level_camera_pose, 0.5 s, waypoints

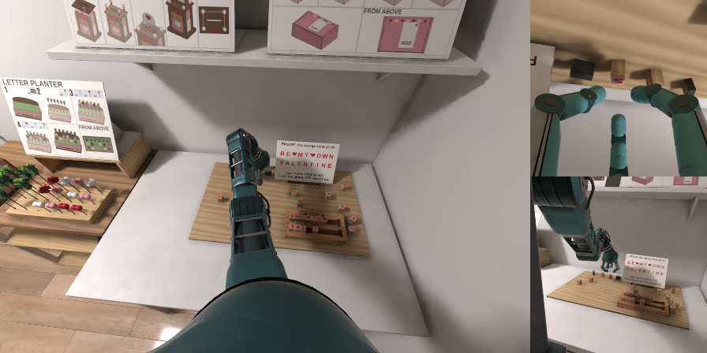R -35 644 603, -5 87 50, -91 -25 34, 34, tips 0 -26 153, 22 12 153, -22 12 153. Base. Camera 725, 0 76 64, 100 0 0
R491661401495587550409475534034t500500500i500500500m500500500 B500500500

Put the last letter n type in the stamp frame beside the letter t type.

R491669404494587550409475533034
